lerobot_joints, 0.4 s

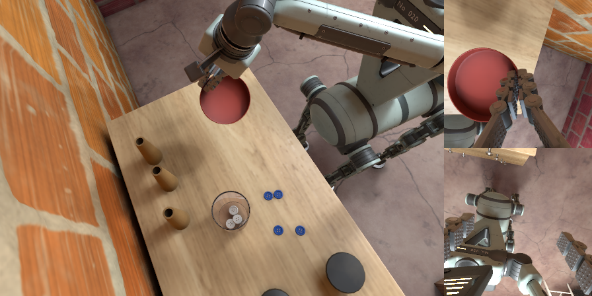R joints 169 21 -128 73 -24 115 -139, 384 -137 343, 0 0 -100, 0 -100 0, 116. L joints 131 13 -114 56 -44 76 -108, 684 -5 187, 29 -36 -89, 49 -74 46, 2. Torso joints 294. Camera 753 348 641, -7 -40 -91, -91 40 -10
{"right_j1.pos": 169.3, "right_j2.pos": 21.2, "right_j3.pos": -128.3, "right_j4.pos": 72.8, "right_j5.pos": -23.9, "right_j6.pos": 115.2, "right_j7.pos": -139.1, "right_grip.pos": 100, "left_j1.pos": 130.6, "left_j2.pos": 13.0, "left_j3.pos": -114.3, "left_j4.pos": 55.6, "left_j5.pos": -44.2, "left_j6.pos": 75.6, "left_j7.pos": -107.9, "left_grip.pos": 2, "t1.pos": 293.9}

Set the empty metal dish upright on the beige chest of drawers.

{"right_j1.pos": 169.3, "right_j2.pos": 21.2, "right_j3.pos": -128.3, "right_j4.pos": 72.9, "right_j5.pos": -23.9, "right_j6.pos": 115.1, "right_j7.pos": -139.0, "right_grip.pos": 100, "left_j1.pos": 131.4, "left_j2.pos": -0.6, "left_j3.pos": -118.8, "left_j4.pos": 53.3, "left_j5.pos": -48.9, "left_j6.pos": 80.1, "left_j7.pos": -106.4, "left_grip.pos": 0, "t1.pos": 294.4}
